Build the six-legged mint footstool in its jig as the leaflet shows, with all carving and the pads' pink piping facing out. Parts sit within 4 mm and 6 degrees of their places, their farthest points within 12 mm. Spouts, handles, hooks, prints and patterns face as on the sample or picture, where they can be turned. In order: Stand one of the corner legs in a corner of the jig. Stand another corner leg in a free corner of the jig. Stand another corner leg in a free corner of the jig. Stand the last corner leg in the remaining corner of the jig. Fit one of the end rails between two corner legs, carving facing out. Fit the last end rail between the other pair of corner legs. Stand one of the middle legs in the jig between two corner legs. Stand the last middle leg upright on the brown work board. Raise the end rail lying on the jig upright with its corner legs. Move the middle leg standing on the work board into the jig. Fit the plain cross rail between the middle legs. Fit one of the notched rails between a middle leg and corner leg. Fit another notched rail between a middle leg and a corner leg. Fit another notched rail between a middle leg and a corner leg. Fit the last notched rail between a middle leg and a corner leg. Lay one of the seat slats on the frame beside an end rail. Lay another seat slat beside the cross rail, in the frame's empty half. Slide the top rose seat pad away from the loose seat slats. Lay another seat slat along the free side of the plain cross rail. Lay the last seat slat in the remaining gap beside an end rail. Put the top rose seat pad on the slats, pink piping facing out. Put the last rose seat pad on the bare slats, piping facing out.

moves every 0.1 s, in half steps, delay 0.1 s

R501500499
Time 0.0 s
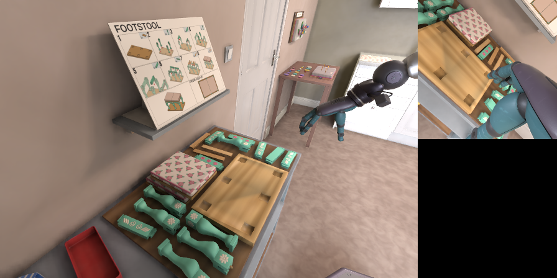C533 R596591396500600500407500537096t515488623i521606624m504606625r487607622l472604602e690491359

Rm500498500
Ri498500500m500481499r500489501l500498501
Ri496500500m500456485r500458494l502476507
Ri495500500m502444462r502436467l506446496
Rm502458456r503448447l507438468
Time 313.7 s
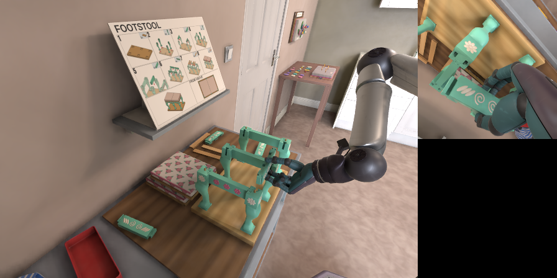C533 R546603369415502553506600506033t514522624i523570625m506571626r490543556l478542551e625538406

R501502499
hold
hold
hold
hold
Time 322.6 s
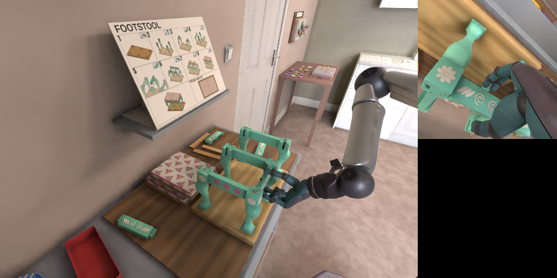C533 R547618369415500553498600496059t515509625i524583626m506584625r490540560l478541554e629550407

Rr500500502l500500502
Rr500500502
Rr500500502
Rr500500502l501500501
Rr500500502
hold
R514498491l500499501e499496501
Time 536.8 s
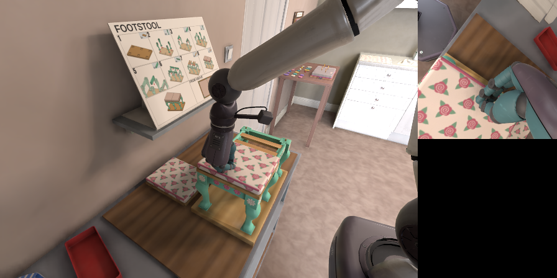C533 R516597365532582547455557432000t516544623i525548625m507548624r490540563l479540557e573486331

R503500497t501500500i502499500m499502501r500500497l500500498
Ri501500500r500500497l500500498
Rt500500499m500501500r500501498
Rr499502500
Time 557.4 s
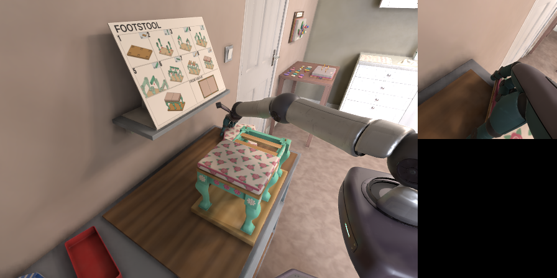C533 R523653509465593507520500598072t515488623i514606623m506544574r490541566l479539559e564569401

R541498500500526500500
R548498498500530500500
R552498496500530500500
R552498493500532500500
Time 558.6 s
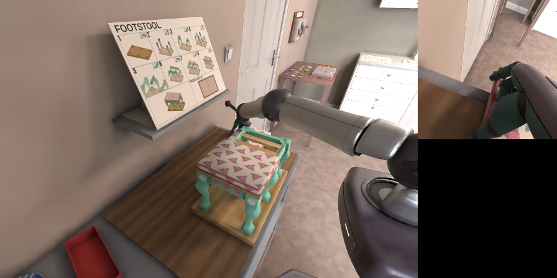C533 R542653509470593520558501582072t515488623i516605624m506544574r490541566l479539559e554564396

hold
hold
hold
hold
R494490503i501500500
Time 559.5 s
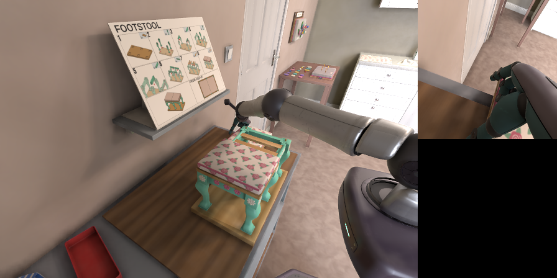C533 R541651510470593520558501582072t515488623i515605624m506544574r490541566l479539559e554564396

hold
hold
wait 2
Rm500500501
Ri502500500m499501511
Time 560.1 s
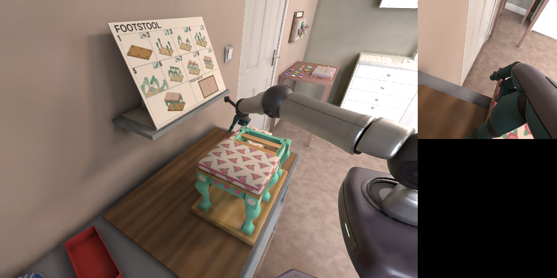C533 R541648510470593520558501582072t515488623i515606624m506544574r490541566l479539559e554561396

Ri505500500m498514534
Ri507501500m499536547
Ri506503500m501557538
Rm502544518
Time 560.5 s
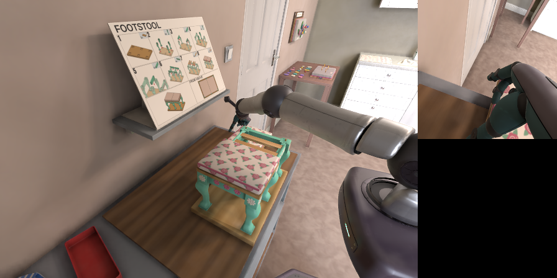C533 R541648510470593520558501582081t515488623i521602625m504565617r490541566l479539559e554561396

Rm502527502
Rm501512499
hold
R501484499m500504500
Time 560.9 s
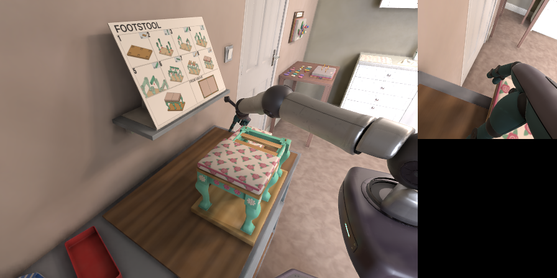C533 R541648510470593520558501582096t515488623i523606624m507604625r490541566l479539559e554561396

R501458499
R500436497
R501428496
R501440496
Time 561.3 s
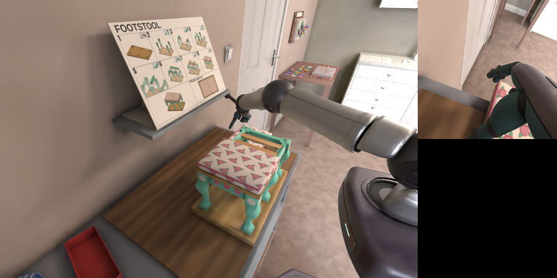C533 R541643510470593520558501582096t515488623i523606624m507606625r490541566l479539559e553557395

R503464497
R503484497
hold
hold
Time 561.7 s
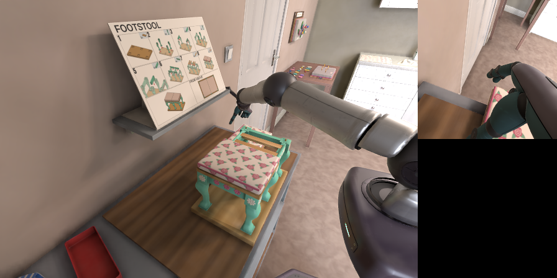C533 R541635510470593520558501582096t515488623i523606624m507606625r490541566l479539559e553551394

hold
B499497500
B496490500
B493482500
B490474500
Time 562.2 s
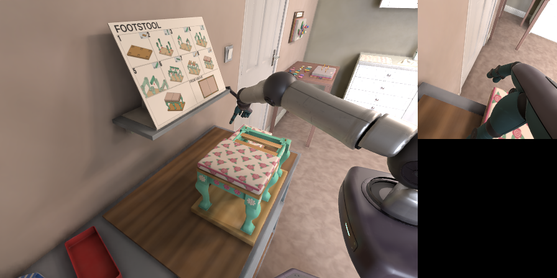C533 R542635510470593521558500582096t515488623i523606624m507606625r490541566l479539559e554551396

B487467500
B485461500
B483456500
B481451500
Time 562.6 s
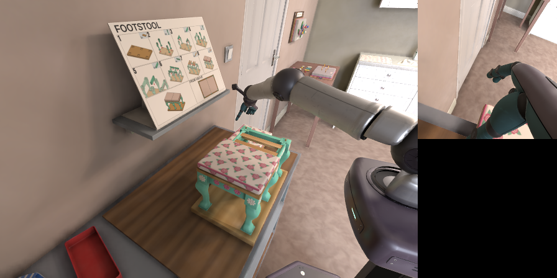C533 R551635520470593521558500582096t515488623i523606624m507606625r490541566l479539559e564551407

B479447500
B477443500
R501498499 B476439500
B475437500
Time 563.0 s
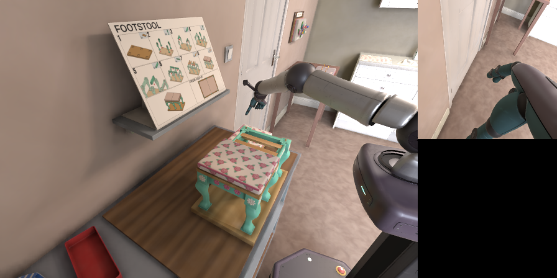C533 R570635540470593520558501582096t515488623i523606624m507606625r490541566l479539559e581551425

B475435500
B475435500
B475435500
B475436500
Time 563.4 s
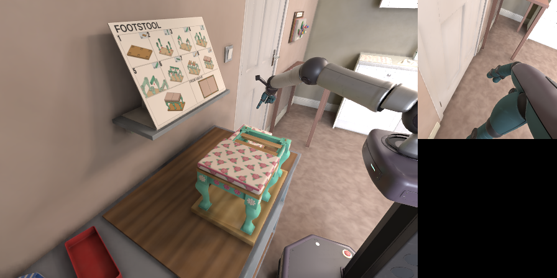C533 R591635562470593520558501582096t515488623i523606624m507606625r490541566l479539559e602551447

B476438501
B477440500
B478444500
B479448500
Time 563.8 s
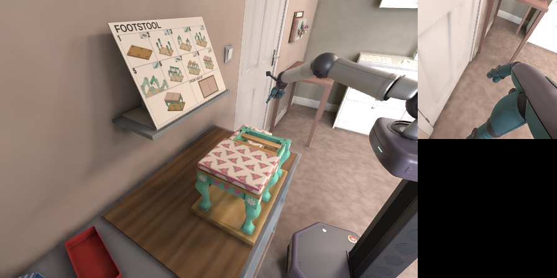C533 R611635584470593520558501582096t515488623i523606624m507606625r490541566l479539559e623551468

B481453500
B484458500
B486464500
B489471500
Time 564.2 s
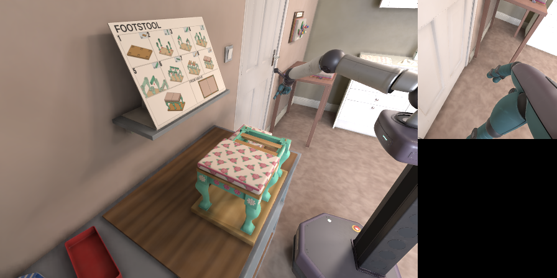C533 R627635600470593520558501582096t515488623i523606624m507606625r490541566l479539559e638551485

B491478500
B494485500
B497492500
hold
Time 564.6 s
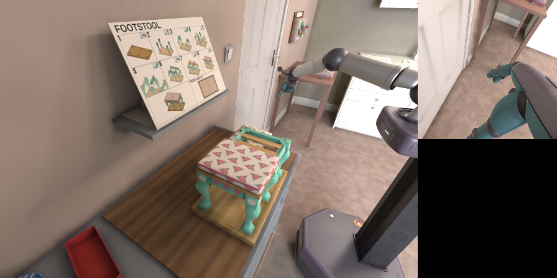C533 R635635608470593520558501582096t515488623i523606624m507606625r490541566l479539559e646551493

hold
hold
hold
hold
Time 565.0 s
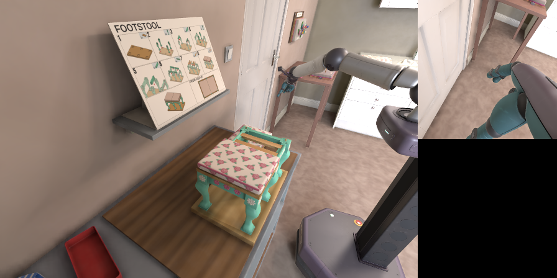C533 R635635609470593520558501582096t515488623i523606624m507606625r490541566l479539559e646551494

hold
hold
hold
R501506499e500512500
R501522499e500528500
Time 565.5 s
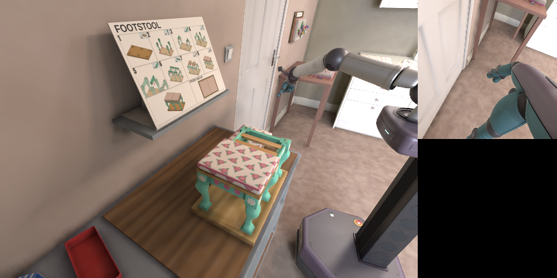C533 R635635609470593520558501582096t515488623i523606624m507606625r490541566l479539559e647551494

R503542497e500544500
R503556497e501556501
R501560496e501562501
R500560497e500564500
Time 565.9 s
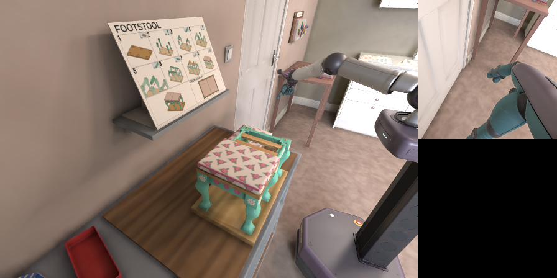C533 R635641609470593520558501582096t515488623i523606624m507606625r490541566l479539559e647557494

R500558497e500562500
R500556497e500560500
R501550499e500556500
R501538499e499548499
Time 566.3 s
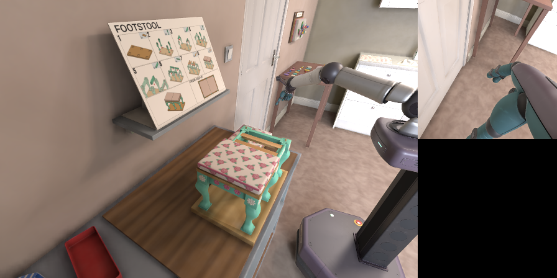C533 R635652609470593520558501582096t515488623i523606624m507606625r490541566l479539559e647568494

R501522499
hold
hold
hold
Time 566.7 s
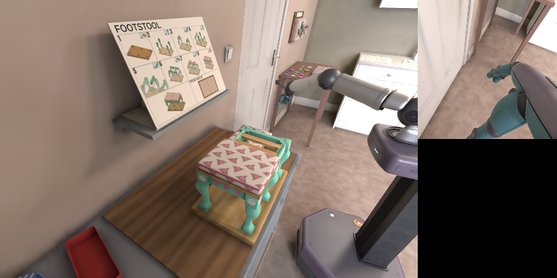C533 R635657609470593520558501582096t515488623i523606624m507606625r490541566l479539559e647574494

R486498474496498502500t500504501i500494501m500495500
R471498449489498506500t500511501i500484501m500488500
R451496420481496509500t500513501i500485501m500488500
R441496405472494513500t500513500i500487500m500488500
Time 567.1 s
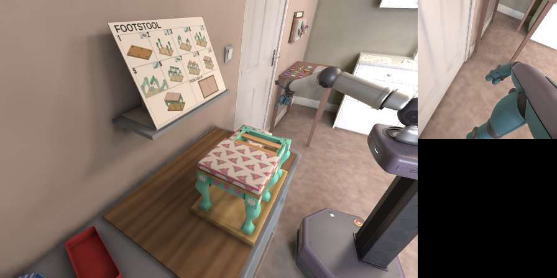C533 R632657604468593517557505582086t515495624i523595625m507598625r490541566l479539559e645571492

R436496398465492514500t500512500i500488500m500488500
R435496397460492517500t499513500i500494500m500488500
R437498399457490517500t500507500i500495500m500494500
R440498402457490517500t500505500i500497500m500495500
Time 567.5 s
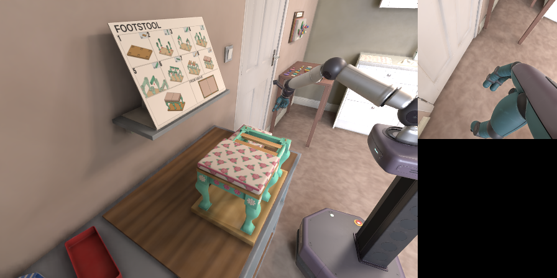C533 R621657586460592497553526581058t515511624i523583625m507584625r490541566l479539559e644560489

R443498405458490519500i500498500m500499500
R445498409457490520500t501513499i500493500m500493499r500500498l500500499
R445498412457490520500t500505500i500497500m500497500r500499500l501500500
R448500415456490519500t501515498i500492499m500491499r500500498l500500498
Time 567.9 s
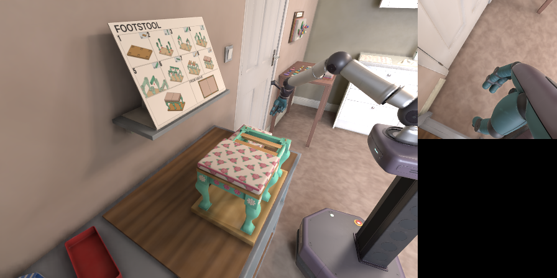C533 R611657569452583472544551574045t516518624i523578625m507579625r490541565l478539559e647554489

R447500416457490517500t499494500i501503500m500502500r500500501l500500501
R448500417458490519500
R448502417458492519500m500505501
R448502417457492520500
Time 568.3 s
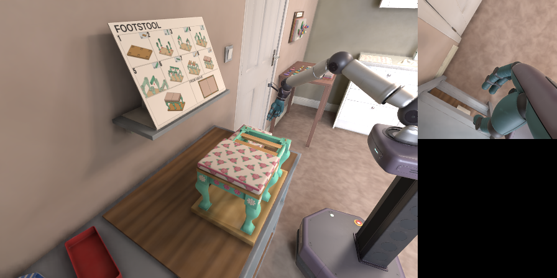C533 R603657556447570453536569563045t515518624i524578625m507578625r490540566l478539559e650554491

R450504416456490519500
R450502416457490520500
R447502416458490519500
R445502415458492519500
